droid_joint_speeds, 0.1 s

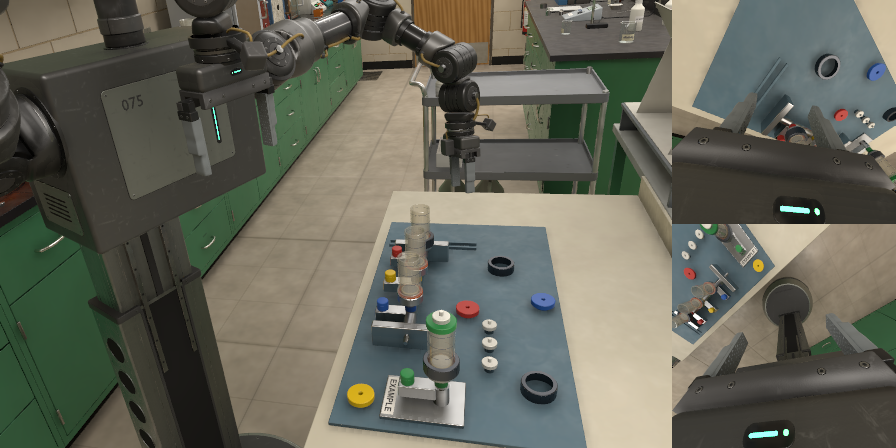R joints 135 9 -86 124 -69 42 -144, 314 -32 494, 0 0 -100, 0 -100 0, 110. L joints 31 100 -59 101 -53 10 -33, 311 631 178, 13 -14 -98, 76 -62 19, 73. Torso joints 843. Camera 873 -485 738, -58 67 -46, 78 62 -9

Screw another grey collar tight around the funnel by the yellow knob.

[0.03, 0.01, 0.01, -0.03, -0.01, 0.04, -0.03, 0.00, 0.08, -0.36, 0.14, -0.09, -0.27, -0.04, 0.21, 0.34, -0.016]
